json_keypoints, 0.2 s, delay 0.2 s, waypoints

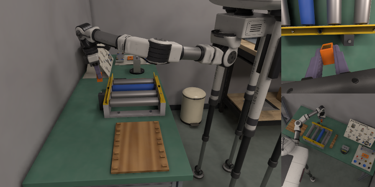R 820 -169 172, -19 0 -98, 1 100 0, 21. Base. Camera 846 779 553, -22 -86 -47, -97 25 -1
{"arm": {"points": [843.0, -168.5, 289.8, 820.3, -189.3, 172.1, 820.7, -148.2, 171.9]}, "base": [0.0, 0.0, 0.000]}

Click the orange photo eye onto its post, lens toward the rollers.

{"arm": {"points": [861.7, -122.0, 274.3, 838.0, -127.6, 156.4, 841.6, -107.9, 156.4]}, "base": [-0.4, 0.1, 0.000]}
